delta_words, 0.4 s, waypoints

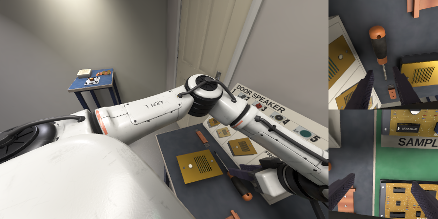R 355 385 -65, 0 100 0, 21 0 -98, 128. L 285 445 186, -14 87 48, -96 -1 -26, 43. Base. Camera 514, 0 62 78, 100 0 0

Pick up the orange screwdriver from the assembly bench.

R right 0 open 1 L left 2 down 51 away 1 B500500500
